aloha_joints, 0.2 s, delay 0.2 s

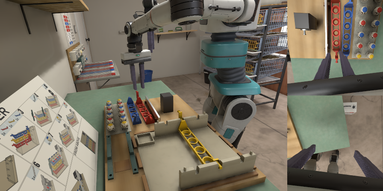R joints 94 28 -78 101 -84 103 -106, 430 -95 247, 0 0 -100, 0 -100 0, 128. L joints 96 47 -104 100 -88 80 -8, 469 233 119, -1 1 -100, 87 50 0, 28. Torso joints 390. Base. Camera 323 987 396, 15 -91 -39, -99 -13 -7
[1.670, 0.818, -1.818, 1.746, -1.531, 1.396, -0.132, 0.22, 1.639, 0.493, -1.366, 1.770, -1.464, 1.791, -1.846, 1.00, 0.390, 0.000, 0.000, 0.000]

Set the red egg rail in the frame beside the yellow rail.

[1.639, 0.743, -1.811, 1.682, -1.543, 1.369, -0.235, 0.22, 1.639, 0.494, -1.365, 1.771, -1.463, 1.791, -1.846, 1.00, 0.390, 0.000, 0.000, 0.000]
